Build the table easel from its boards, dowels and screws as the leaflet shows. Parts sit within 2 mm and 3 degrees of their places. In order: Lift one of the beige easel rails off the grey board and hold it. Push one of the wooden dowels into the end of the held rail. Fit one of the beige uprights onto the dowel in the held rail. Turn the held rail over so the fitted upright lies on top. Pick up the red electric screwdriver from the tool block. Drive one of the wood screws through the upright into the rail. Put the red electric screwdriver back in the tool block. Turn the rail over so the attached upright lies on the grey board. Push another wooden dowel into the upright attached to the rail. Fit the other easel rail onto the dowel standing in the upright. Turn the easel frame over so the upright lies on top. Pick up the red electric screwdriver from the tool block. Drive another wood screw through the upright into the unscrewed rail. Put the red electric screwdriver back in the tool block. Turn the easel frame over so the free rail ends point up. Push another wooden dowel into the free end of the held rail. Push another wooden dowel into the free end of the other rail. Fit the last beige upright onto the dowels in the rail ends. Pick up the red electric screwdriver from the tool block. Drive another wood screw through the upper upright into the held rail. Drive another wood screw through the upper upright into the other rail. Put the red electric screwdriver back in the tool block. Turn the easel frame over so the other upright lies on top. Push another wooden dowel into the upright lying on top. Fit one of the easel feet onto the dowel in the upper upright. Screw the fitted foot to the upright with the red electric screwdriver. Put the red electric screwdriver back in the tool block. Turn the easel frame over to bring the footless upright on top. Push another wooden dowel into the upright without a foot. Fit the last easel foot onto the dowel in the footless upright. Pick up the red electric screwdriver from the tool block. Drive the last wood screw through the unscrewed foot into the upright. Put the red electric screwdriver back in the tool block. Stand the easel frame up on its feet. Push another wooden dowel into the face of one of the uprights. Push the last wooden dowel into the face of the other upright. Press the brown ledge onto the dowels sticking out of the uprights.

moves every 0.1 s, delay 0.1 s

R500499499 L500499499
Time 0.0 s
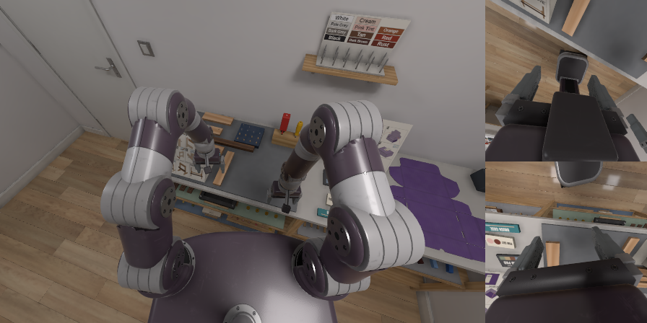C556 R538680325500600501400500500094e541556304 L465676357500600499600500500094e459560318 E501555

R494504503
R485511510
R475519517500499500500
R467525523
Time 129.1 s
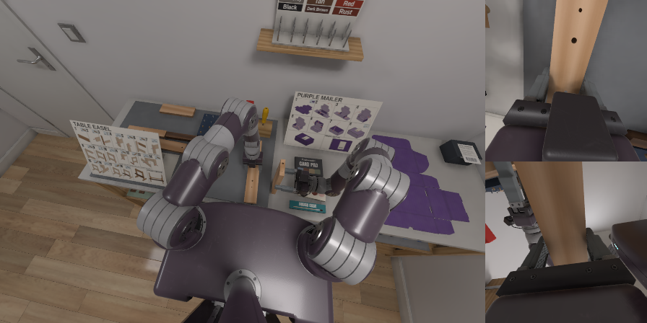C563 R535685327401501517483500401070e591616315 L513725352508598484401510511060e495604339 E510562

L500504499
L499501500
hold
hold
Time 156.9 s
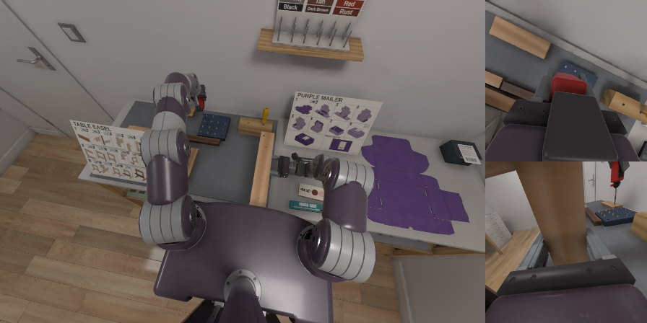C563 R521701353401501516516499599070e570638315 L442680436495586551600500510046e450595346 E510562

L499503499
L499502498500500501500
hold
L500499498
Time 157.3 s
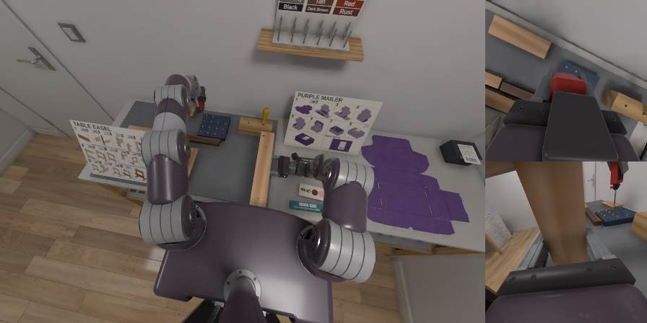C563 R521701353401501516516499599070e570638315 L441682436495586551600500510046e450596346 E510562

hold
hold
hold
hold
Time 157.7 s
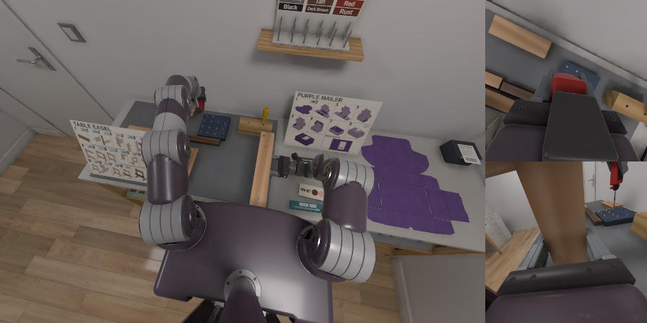C563 R521701353401501516516499599070e570638315 L441682436495586551600500510046e450597346 E510562

hold
L500499498501500499500
hold
L500500498500500500500
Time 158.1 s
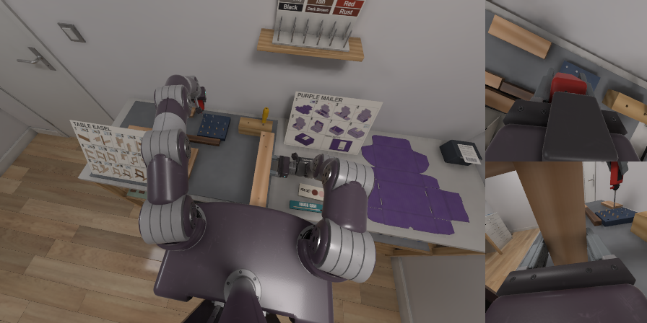C563 R521701353401501516516499599070e570638315 L441682436495585552600500510046e450596346 E510562

L501500499
L501500499
L500499498
L500499498
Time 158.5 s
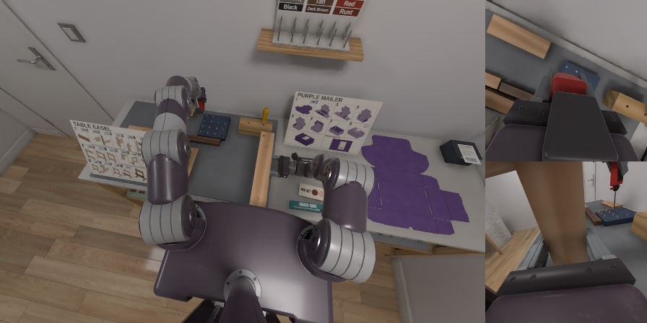C563 R521701353401501516516499599070e570638315 L441683436495586552600500510046e450597346 E510562

L500500498
hold
L500501498
L500500499
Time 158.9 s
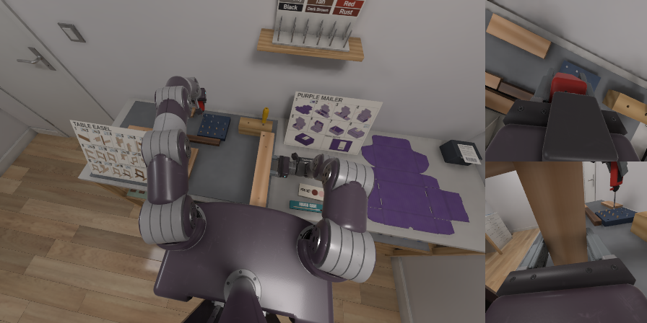C563 R521701353401501516516499599070e570638315 L441683436495586552600500510046e450598346 E510562

L500500499
hold
R500498499 L500498498
hold
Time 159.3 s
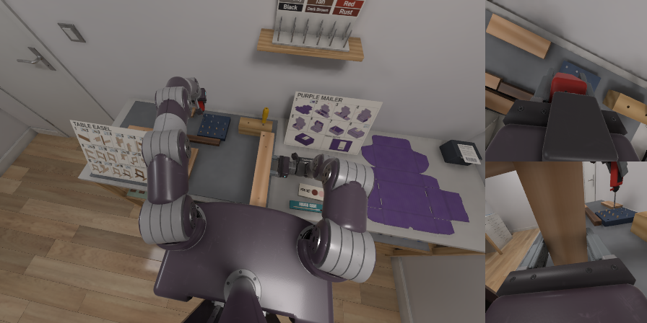C563 R521701353401501516516499599070e570638315 L441684436495585552600500510046e450598346 E510562

hold
hold
hold
hold
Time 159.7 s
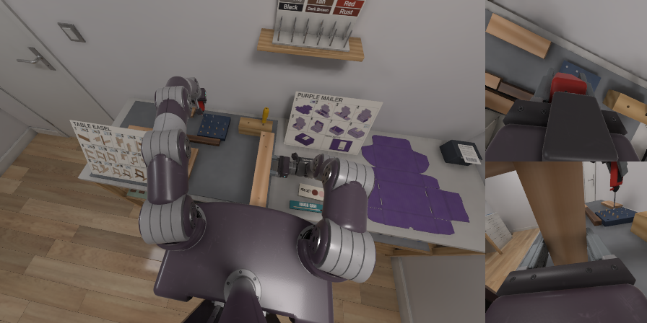C563 R521701353401501516516499599070e570638315 L441684436495586552600500510046e450598346 E510562

L500497499
L500495499
L500490498
L501486498
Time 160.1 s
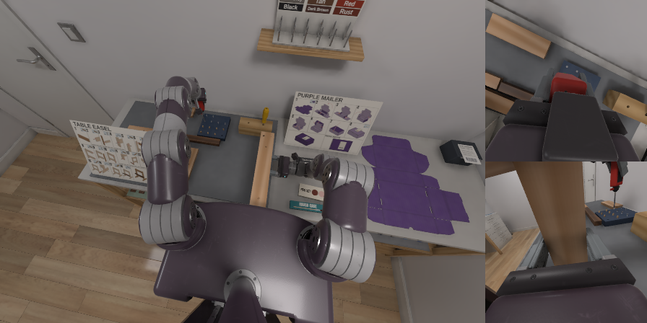C563 R521701353401501516516499599070e570638315 L441683436495586551600500510046e450596346 E510562

L501486498
L500486498
L500488498
L500490498
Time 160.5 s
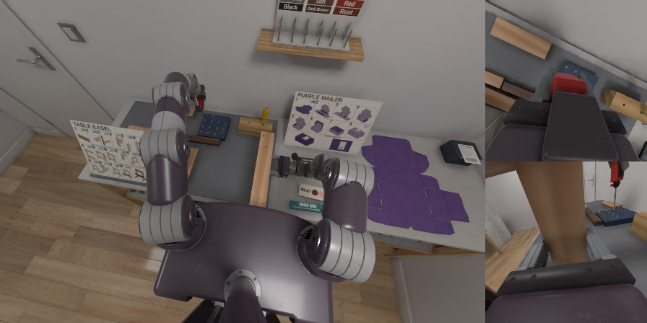C563 R521701353401501516516499599070e570638315 L441678436495586552600500510046e450593345 E510562

hold
L501496498
L501497498
hold
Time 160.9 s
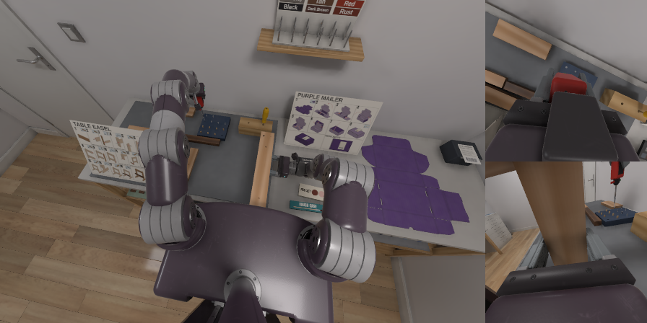C563 R521701353401501516516499599070e570638315 L441676436495586552600500510046e450592345 E510562

hold
hold
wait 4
L501485496
L503472492
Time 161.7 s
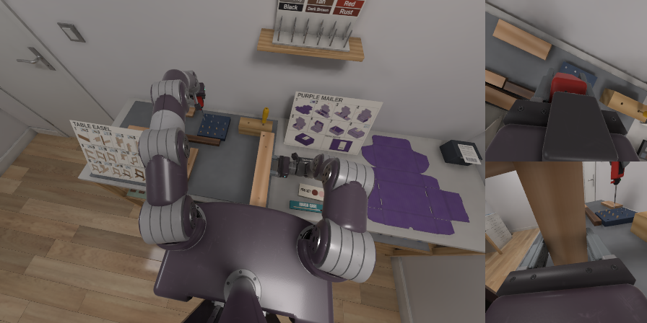C563 R521701353401501516516499599070e570638315 L441676436495586551600500510046e450590344 E510562

L509465480500501500500
L516466467499503500500
L519466461499503500500
L519467460499502500500
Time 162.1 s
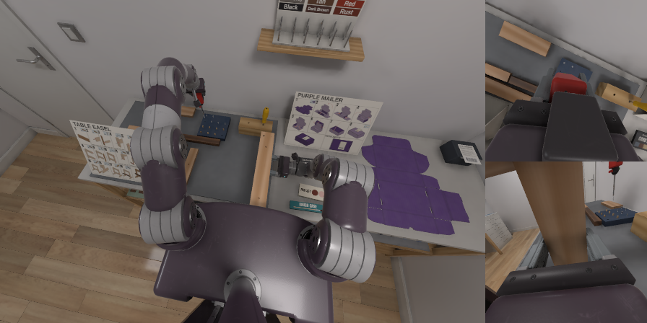C563 R521701353401501516516499599070e570638315 L446662426496585552600500507046e453570336 E510562

L519468460498503500500
L520469460498503500500
L523470462499503500500
L527472463499503500500
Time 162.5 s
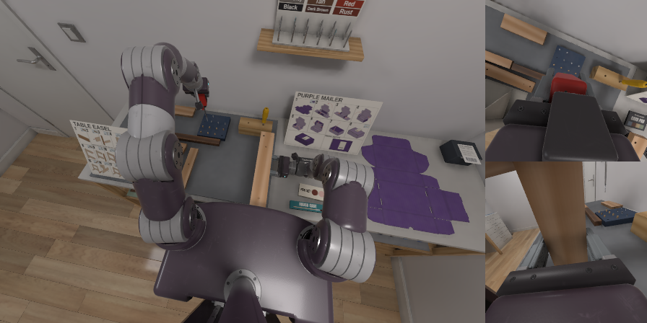C563 R521701353401501516516499599070e570638315 L455648410498586551600500504046e457554322 E510562

L532474464499502500500
L535476466499502500500
L538478469499503500500
L540480471498503500500
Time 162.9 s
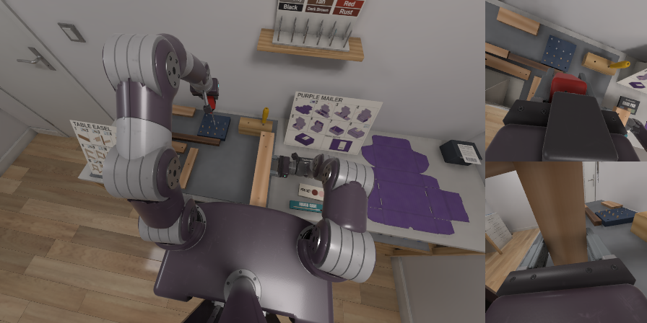C563 R521701353401501516516499599070e570638315 L469637396500586551600501500046e463544309 E510562

L541481471498503500500
L542481471499503499500
L542482471500503499500
L541482472499503500500
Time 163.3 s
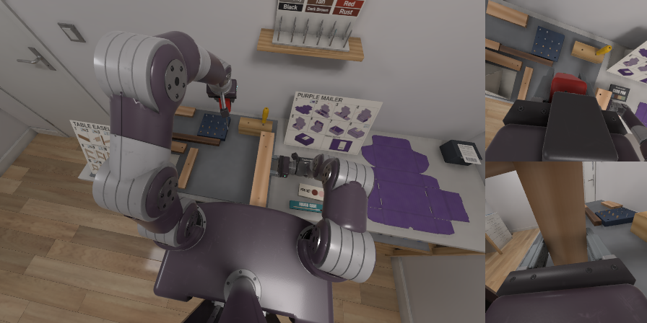C563 R521701353401501516516499599070e570638315 L487630384502587549600500496046e468539298 E510562

L541482472499503500500
L541482472499503499500
L542481471499503499500
L541481472
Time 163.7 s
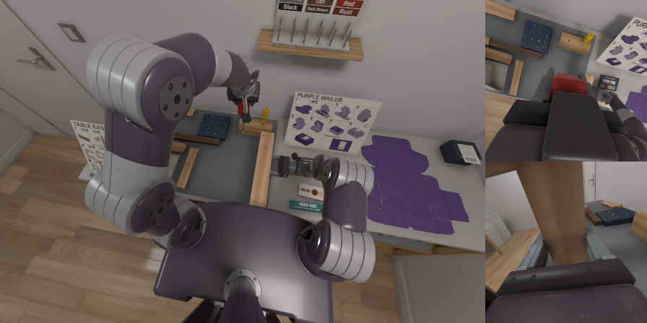C563 R521701353401501516516499599070e570638315 L505622372504588548600501492046e472537291 E510562

L541482472499503500500
L539484474
L525497482499502499500
L511508492
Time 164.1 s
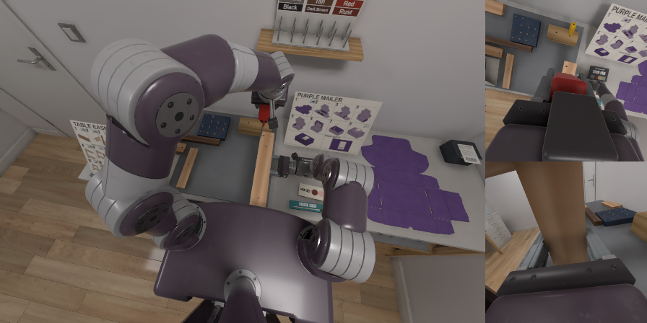C563 R521701353401501516516499599070e570638315 L522616362505588547599501489046e475537288 E510562

L502509497
L499504498
hold
hold
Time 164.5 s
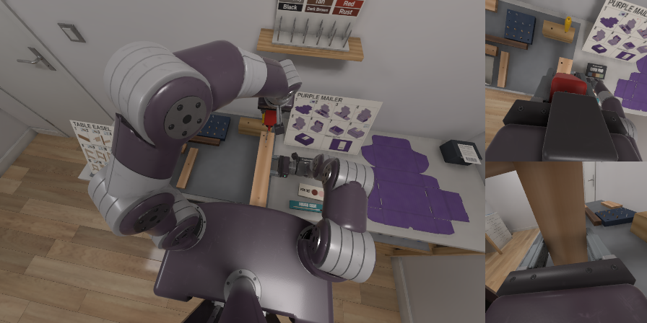C563 R521701353401501516516499599070e570638315 L524620360506588546599500488046e476537288 E510562

hold
hold
hold
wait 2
L498499498
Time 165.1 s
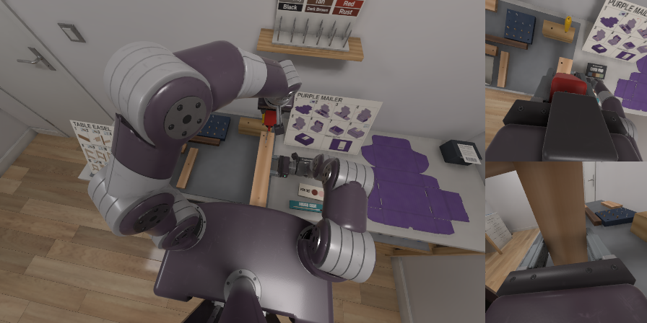C563 R521701353401501516516499599070e570638315 L524619360506588546599500488046e476537288 E510562

hold
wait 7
L499499498
L500501498
L501503498
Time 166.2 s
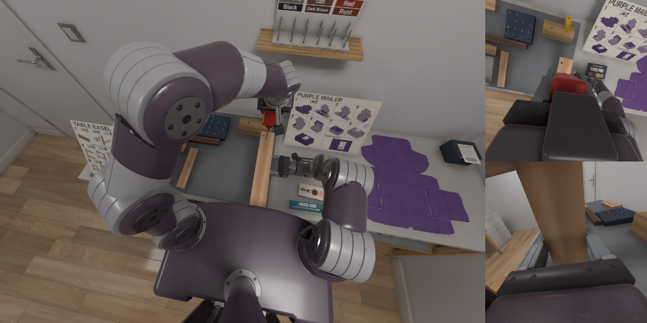C563 R521701353401501516516499599070e570638315 L524620360506588547599500488046e477537288 E510562

L502503498
L502503497
L501503497
L500504498
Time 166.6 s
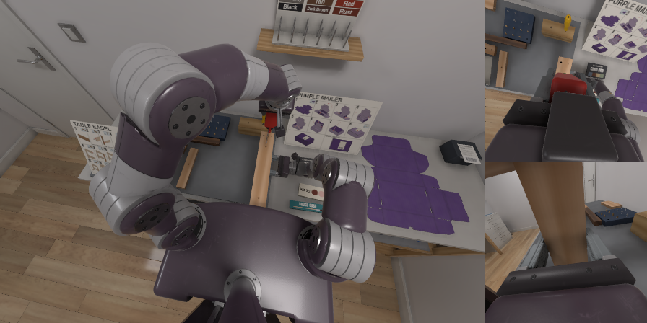C563 R521701353401501516516499599070e570638315 L525622360506588547599500488046e478538289 E510562

L499504499
L498503499
L499503498
L499504498
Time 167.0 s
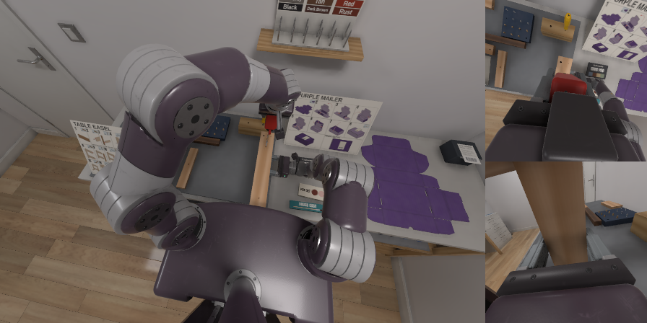C563 R521701353401501516516499599070e570638315 L525625360506588546599500488046e478539290 E510562

L499504498
L499504498
L499504498
L499504499
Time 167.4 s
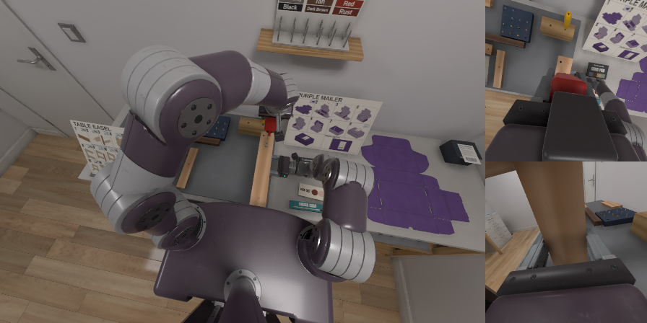C563 R521701353401501516516499599070e570638315 L525627360506588547599500488046e479540291 E510562

L499503499
L499502498
L499502498
L499502498
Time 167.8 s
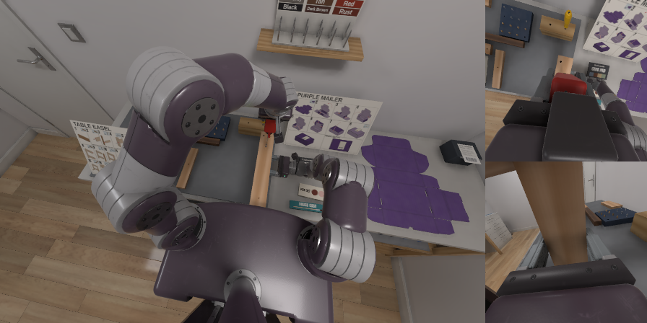C563 R521701353401501516516499599070e570638315 L525629360506588547599500488046e480540291 E510562

L499501498
L499501498
L499502499
L499504499
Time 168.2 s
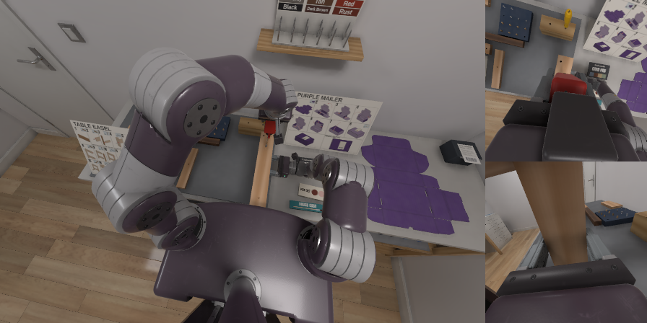C563 R521701353401501516516499599070e570638315 L525630360506588547599500488046e480541292 E510562

L499498498
L498498498
hold
hold
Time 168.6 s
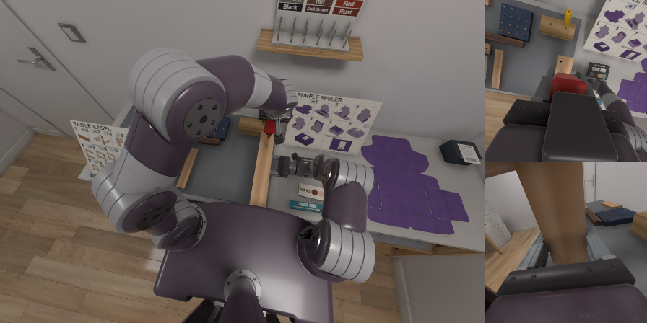C563 R521701353401501516516499599070e570638315 L525630360505588547599500488046e480540291 E510562

hold
hold
L499500499
L499503498
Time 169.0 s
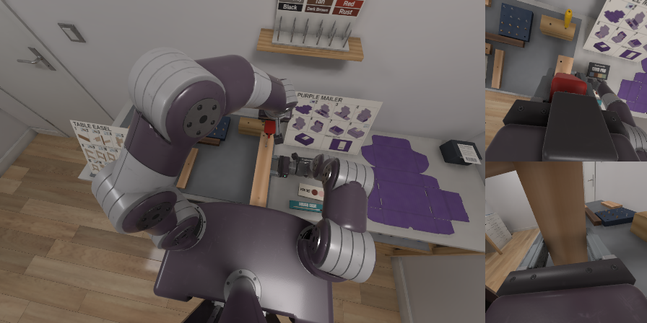C563 R521701353401501516516499599070e570638315 L525630360505588547599500488046e480540291 E510562

L499505498
L499506497
L498507498
L498508498
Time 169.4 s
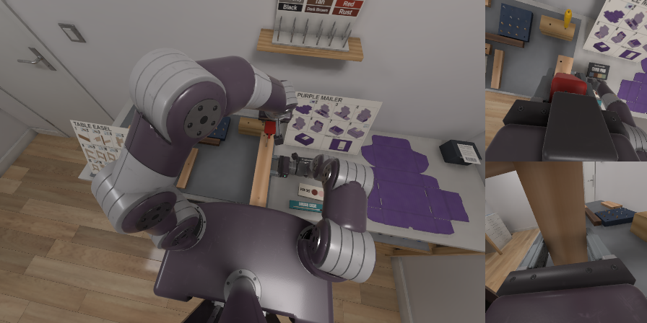C563 R521701354401501516516499599070e570639316 L525630360506588547599500488046e480541292 E510562

L498508498
L498508498
hold
L498508498
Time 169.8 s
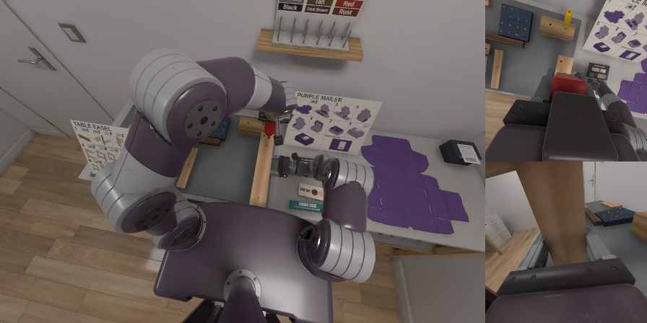C563 R521701354401501516516499599070e570639316 L525631360506588548599500488046e480541292 E510562

L498508498
L498508498
hold
L499508498
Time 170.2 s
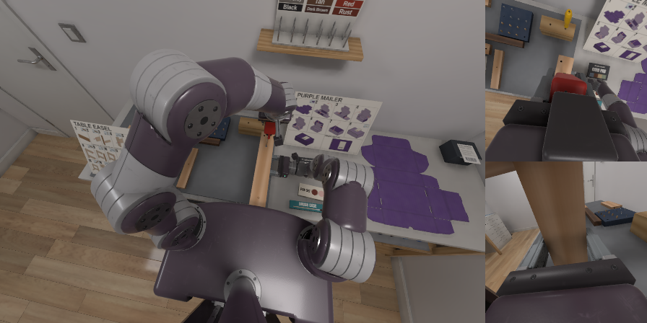C563 R521701354401501516516499599070e570638316 L525631360506588548599500488046e480541292 E510562

L499508498
L498508498
L498508498
hold
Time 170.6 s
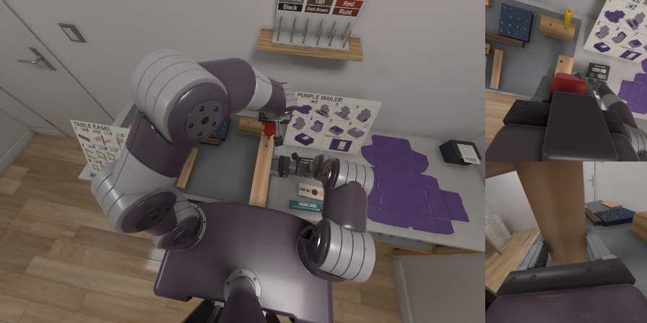C563 R521701354401501517517499599070e570638316 L525631360505588548599500488046e480541292 E510562

L498508499
L498509499
hold
hold
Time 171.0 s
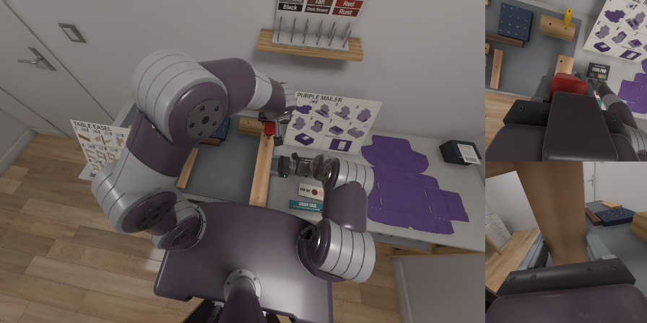C563 R521701354401501517517499599070e570638316 L525632360505588548599500488046e481541292 E510562

L499508498
hold
L498508498499501500500
L498508498
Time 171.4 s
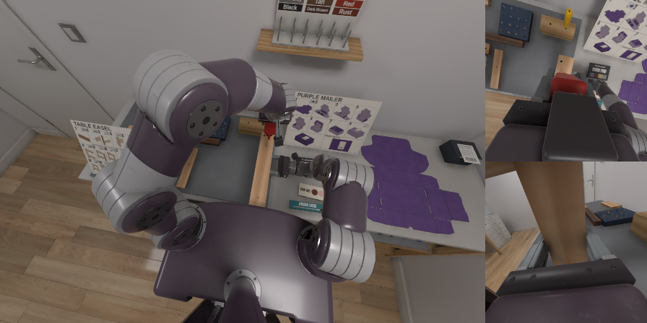C563 R521701354401501517517499599070e570638316 L525632360505588548599500488046e481541292 E510562

L498509498
hold
hold
hold
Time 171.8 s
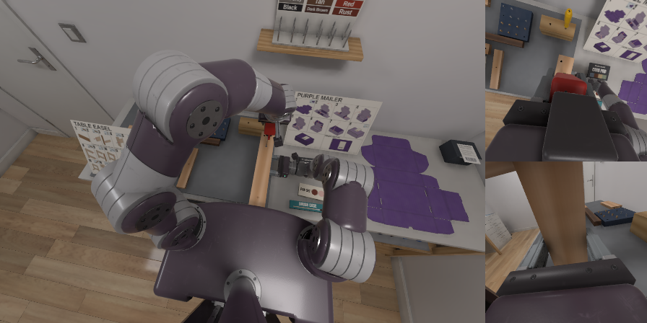C563 R521701354401501517517499599070e570638316 L525632360505588548599500488046e481541292 E510562

hold
L498508499
L498509499
hold
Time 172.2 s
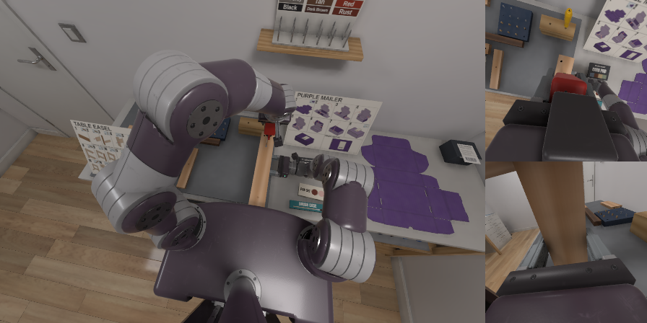C563 R521701354401501517517499599070e570638316 L525632360506588548599500488046e481541292 E510562

hold
hold
hold
hold
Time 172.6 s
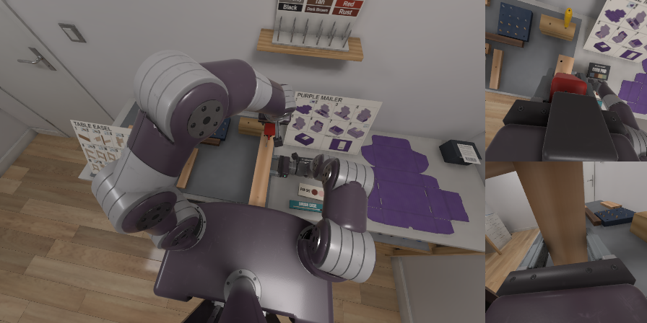C563 R521701354401501517517499599070e570638316 L525632360506588548599500488046e481541292 E510562

L499509498
hold
L498508499
L498508499
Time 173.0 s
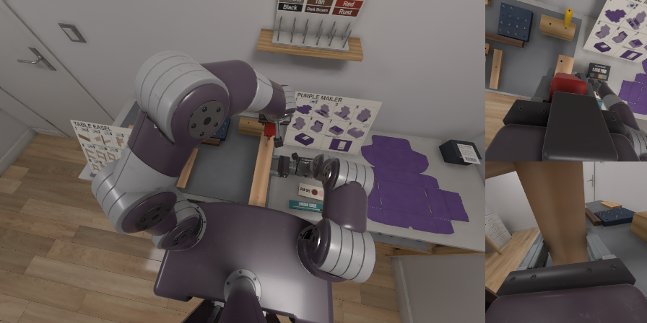C563 R521701354401501517517499599070e570638316 L525633360505588548599500489046e481542293 E510562

L498509499
hold
hold
hold
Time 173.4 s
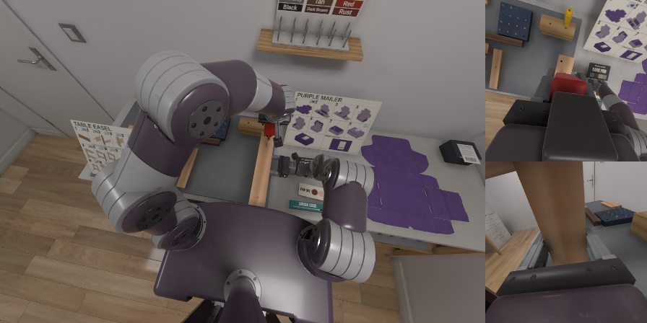C563 R521701354401501517517499599070e570638316 L525633360505588548599500489046e481542293 E510562

hold
hold
hold
hold
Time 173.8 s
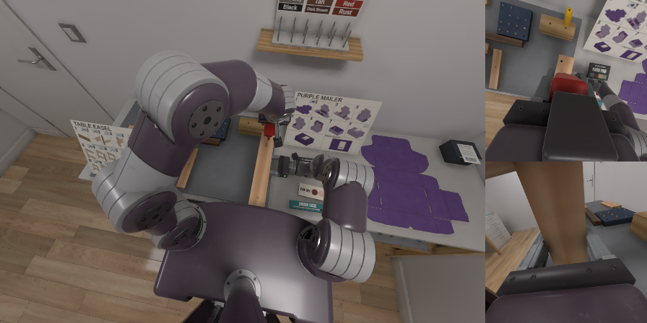C563 R521701354401501517517499599070e570638316 L525633360506588548599500489046e481542293 E510562

L499509499
hold
hold
hold
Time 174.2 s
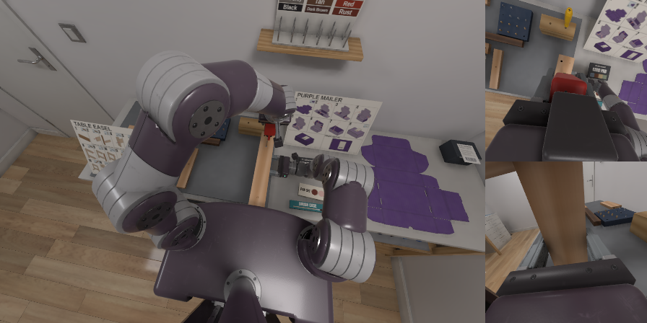C563 R521701354401501517517499599070e570638316 L525633360505588548599500489046e481542293 E510562

L498508499
hold
hold
L498509499
hold
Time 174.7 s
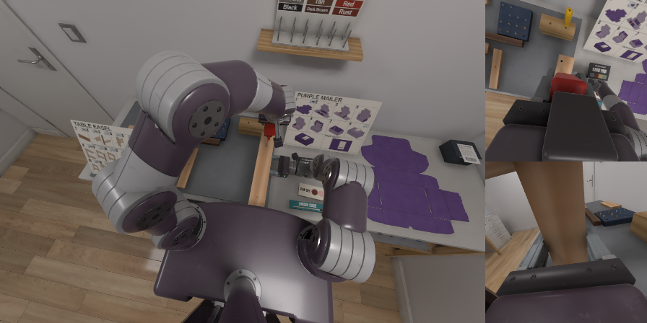C563 R521701354401501517517499599070e570638316 L525633360505588548599500489046e481542293 E510562

hold
hold
hold
hold
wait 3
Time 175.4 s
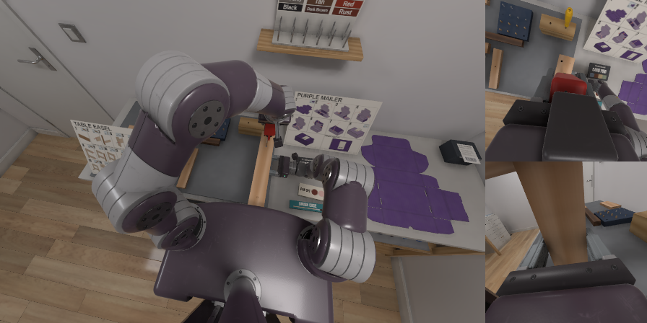C563 R521700354402501517517499598070e570638316 L525633360506588548599500489046e481542293 E510562

L498508499
hold
hold
L498503500
L498495501
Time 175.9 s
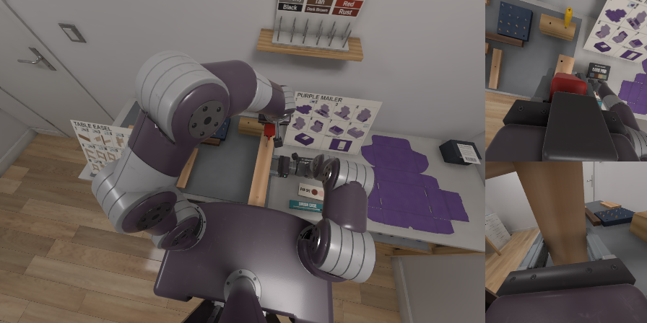C563 R521700354402501517517499598070e570638316 L525633360506588548599500489046e481542293 E510562

L497480506
L495469512
L492476528
L489491543
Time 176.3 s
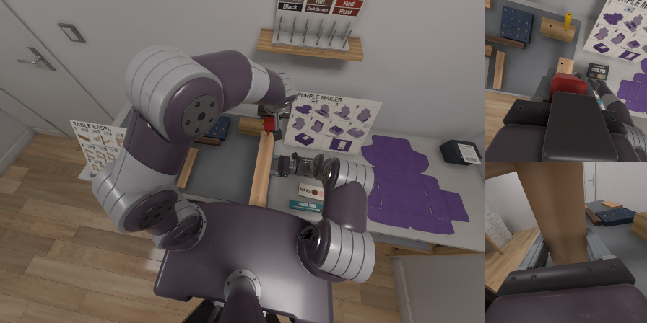C563 R521700354401501516516499599070e570638316 L524625364506588546599500487046e479540294 E510562

L487499551501501500500
L487503551
L486509550
L487516547
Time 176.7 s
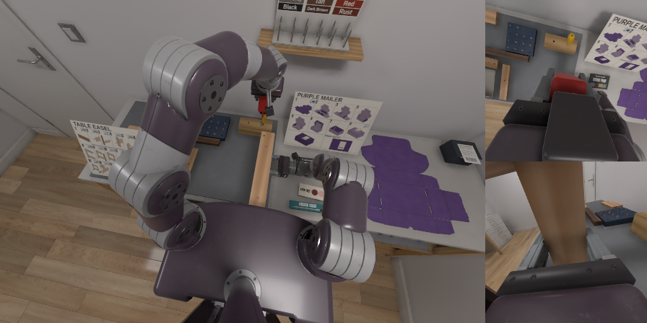C563 R521700353401501516516499599070e570638315 L518626386506589546599500486046e481546308 E510562

L488524544501501500500
L489530541
L490535537
L491536534501501500500
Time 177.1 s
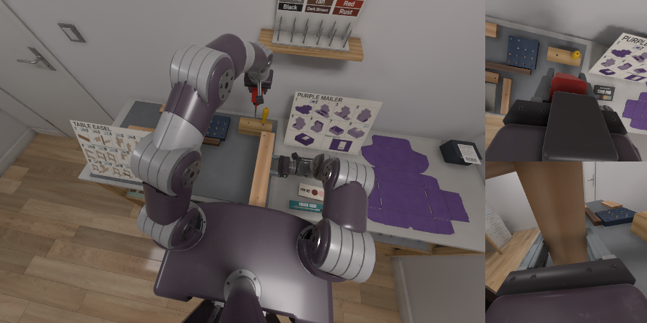C563 R521700353401502516516499599070e570638315 L513638406507589546599500485046e482559323 E510562

L491537533
L491538533
L492539533502501499500
L493537529
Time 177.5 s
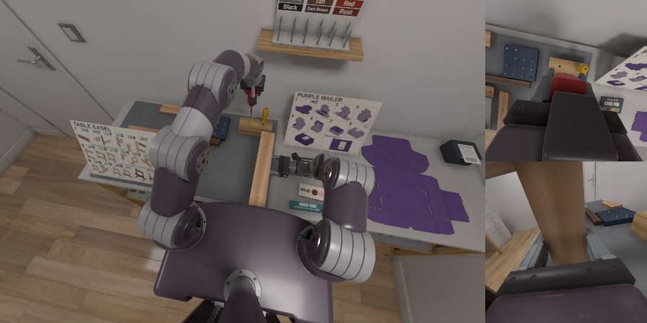C563 R521700353401502516516499599070e570638315 L510656421507589546599500484046e482577336 E510562

L495528516
L498519504
L500510499
L500504498500500500500
